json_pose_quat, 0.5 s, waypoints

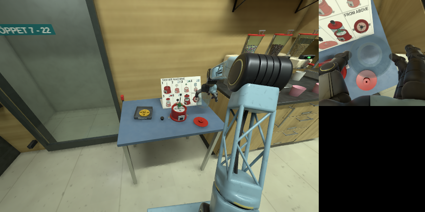R 864 -296 178, 43 -17 -89, -31 -95 3, 109, tips 0 -70 176, 30 98 175, 0 62 178, -30 95 176. Base. Head -6 35. Camera 28 195 701, 81 -8 -58, -10 -100 0
{"arm": {"position": [0.864, -0.296, 0.178], "rotation": [0.052, 0.961, -0.147, 0.230], "gripper": 0.109, "thumb": [0.000, -0.070, 0.176], "index": [0.030, 0.098, 0.175], "middle": [0.000, 0.062, 0.178], "ring": [-0.030, 0.095, 0.176]}, "base": [0.000, 0.000, 0.000], "head": [-0.096, 0.619]}

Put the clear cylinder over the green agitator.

{"arm": {"position": [0.851, -0.224, 0.287], "rotation": [0.044, 0.967, -0.099, 0.231], "gripper": 0.094, "thumb": [0.000, -0.053, 0.177], "index": [0.030, 0.096, 0.176], "middle": [0.000, 0.037, 0.177], "ring": [-0.030, 0.095, 0.177]}}
